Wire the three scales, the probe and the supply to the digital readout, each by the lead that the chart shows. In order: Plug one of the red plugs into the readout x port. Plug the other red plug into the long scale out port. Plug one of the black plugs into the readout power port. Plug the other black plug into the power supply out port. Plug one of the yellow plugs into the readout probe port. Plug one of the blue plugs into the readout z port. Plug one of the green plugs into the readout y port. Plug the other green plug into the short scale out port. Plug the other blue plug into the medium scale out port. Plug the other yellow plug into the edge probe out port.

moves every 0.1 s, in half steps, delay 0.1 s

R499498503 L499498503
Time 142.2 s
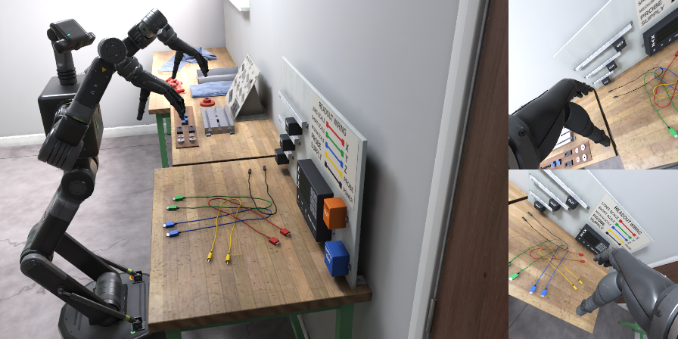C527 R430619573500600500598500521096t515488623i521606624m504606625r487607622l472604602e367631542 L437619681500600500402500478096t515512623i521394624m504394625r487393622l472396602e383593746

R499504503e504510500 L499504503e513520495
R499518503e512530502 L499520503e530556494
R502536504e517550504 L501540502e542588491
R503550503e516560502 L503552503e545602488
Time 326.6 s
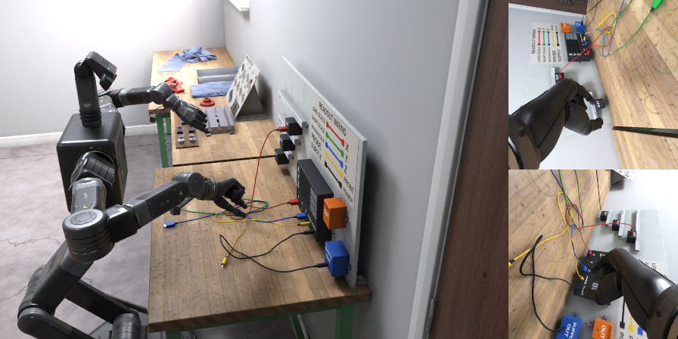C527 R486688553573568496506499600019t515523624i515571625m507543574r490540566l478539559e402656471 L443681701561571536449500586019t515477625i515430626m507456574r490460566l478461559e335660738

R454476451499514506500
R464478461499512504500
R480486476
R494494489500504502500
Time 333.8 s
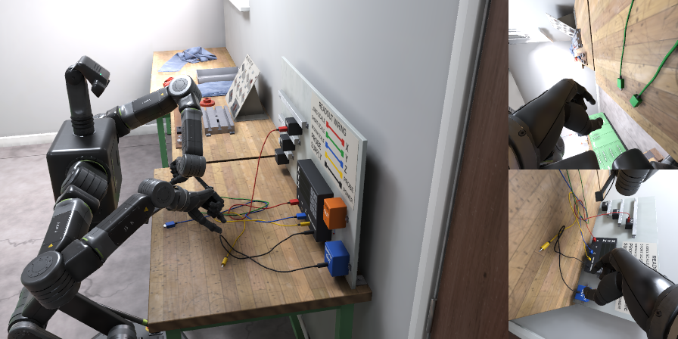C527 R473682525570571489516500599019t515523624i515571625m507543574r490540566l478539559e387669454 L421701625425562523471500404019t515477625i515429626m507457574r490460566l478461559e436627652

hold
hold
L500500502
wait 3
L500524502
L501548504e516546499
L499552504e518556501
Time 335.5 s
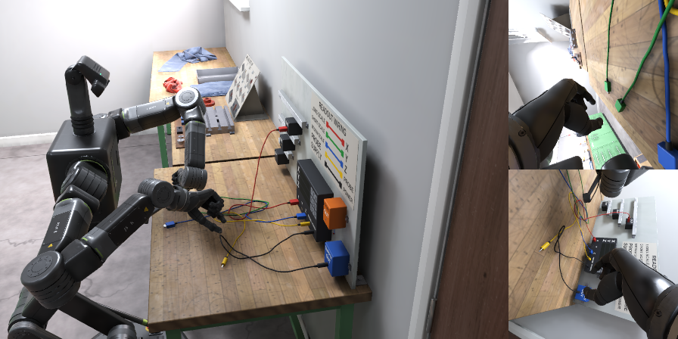C527 R473682525570571489516500599019t515523624i515571625m507543574r490540566l478539559e387669454 L421714625425562523471500404019t515477625i515429626m507457574r490460566l478461559e440638653

L502556502e510564502
L500548502e507556505
L500536502e504536499
L500524502e501516492
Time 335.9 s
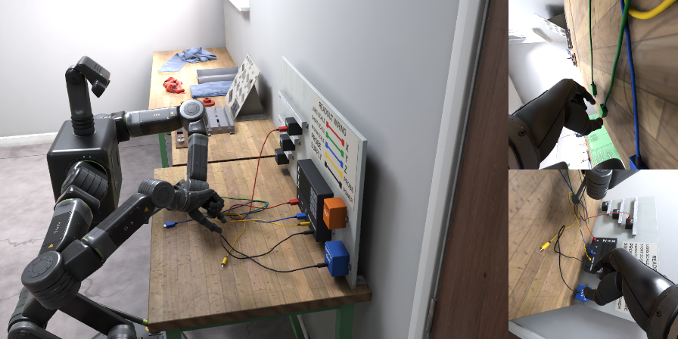C527 R473682525570571489516500599019t515523624i515571625m507543574r490540566l478539559e387669454 L421724625424561523471500404019t515477625i515429626m507457574r490460566l478461559e442649653

L500514502e501508494
L498506502
L498504502
hold
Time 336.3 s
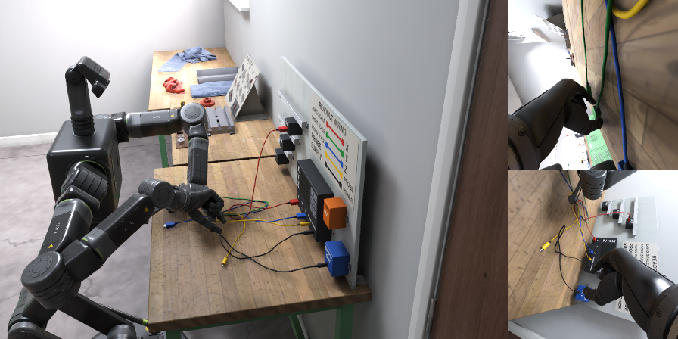C527 R473682525570571489516500599019t515523624i515571625m507543574r490540566l478539559e387669454 L421727625425561523471500404019t515477625i515429626m507457574r490460566l478461559e442652653

Lt500496500i500506500
Lt501493500i501508500
Li501508500
Lt500495500i501508500
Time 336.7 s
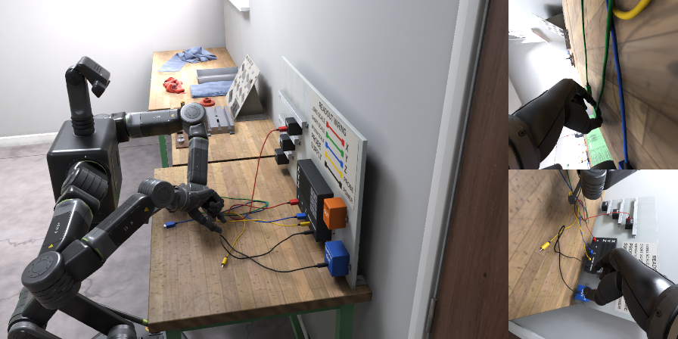C527 R473682525570571489516500599019t515523624i515571625m507543574r490540566l478539559e387669454 L421727625425562523471500404011t515473625i515435626m507457574r490460566l478461559e442652653

Lt500498500
Lt500494498i501508497
Lt501488496i502513495m500500497r500500497l501499498
Li502511496
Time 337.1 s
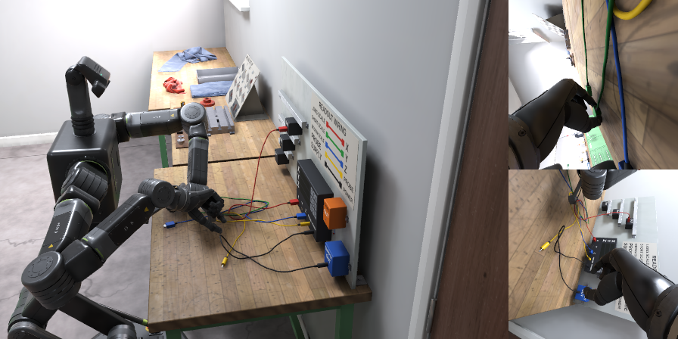C527 R473682525570571489516500599019t515523624i515571625m507543574r490540566l478539559e387669454 L421727625425562523471500404009t515472625i515439626m507457574r490460566l478461559e442652653

Lt501490498i501508498m500500497r500500497l501499497
Lt501491498m500500497r500500497
Lm500500497r500500497l500500498
Li501509497m500500497r500500497l500500498
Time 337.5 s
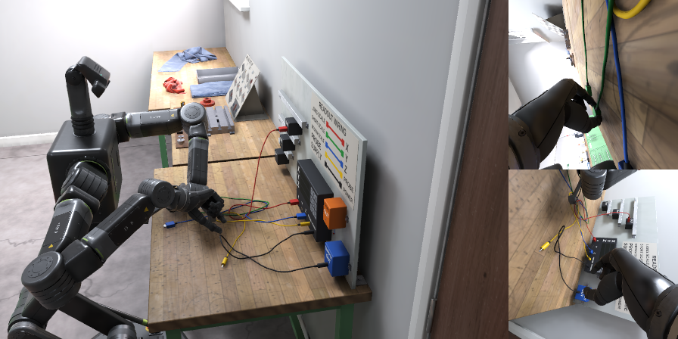C527 R473682525570571489516500599019t515523624i515571625m507543574r490540566l478539559e387669454 L421727625425562523471500404008t515471624i515439626m507456570r490460562l479460556e442652653

hold
Lm500500497r500499497l500499498
L500492502t501488497i502511496m500500497l500499498
L500478502i502512496m500500497l500499498
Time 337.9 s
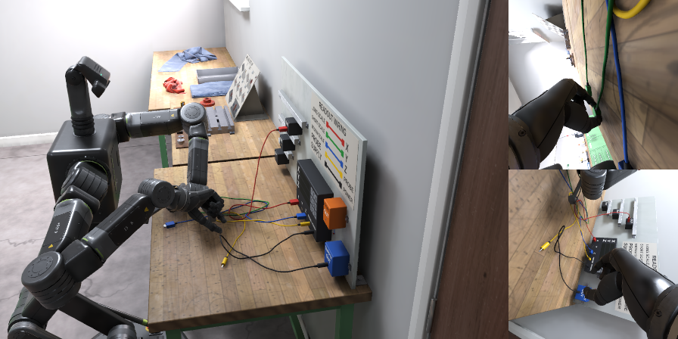C527 R473682525570571489516500599019t515523624i515571625m507543574r490540566l478539559e387669454 L421727625425562523471500404008t515471624i515439626m507456567r490459559l479459554e442652653

L502462498500504500500m500500497r499499498l500499498
L507448495500510500500m500499498
L517446487500518502500
L526458478500528500500t501487496m500499499r500498499e496456453
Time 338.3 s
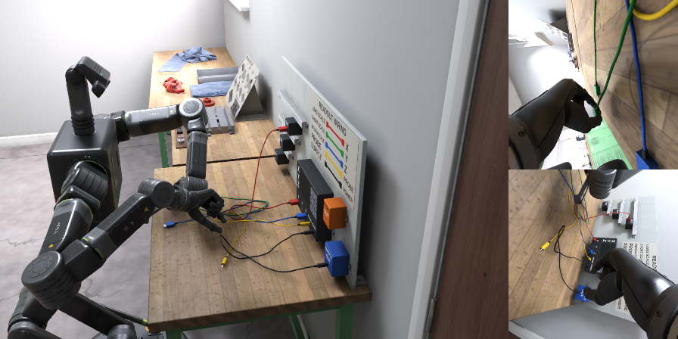C527 R473682525570571489516500599019t515523624i515571625m507543574r490540566l478539559e387669454 L422719624426562527466500406009t515471624i516439625m507456563r490458556l478458551e442648653

L531472473500536500500e495458436
L532482469500540500500e493464436
L531486471500540500500e492472444
L533488473500540500500e491478448
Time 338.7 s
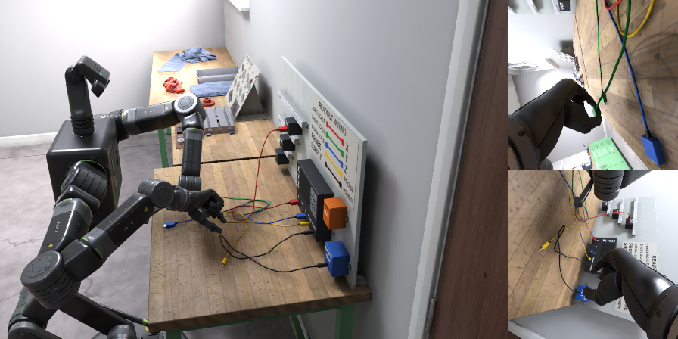C527 R473682525570571489516500599019t515523624i515571625m507543574r490540566l478539559e387669454 L429714619435561544444500417009t515471624i516439625m507455563r490457556l478458551e441640642

L533490473500540500500e492486454
L531490471498540500500e491486460
L531490471498538500500e492490466
L531488473500538500500e493492472
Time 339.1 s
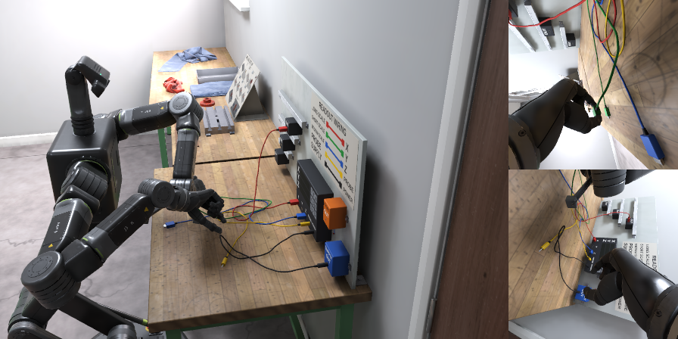C527 R473682525570571489516500599019t515523624i515571625m507543574r490540566l478539559e387669454 L437712613450561561423500436009t515471624i516439625m507455563r490457556l478458551e439636633

L531488475500538500500e495496481
L531488475500540500500e497498485
L531490473498540500500e498500489
L531490473498540500500e499504492
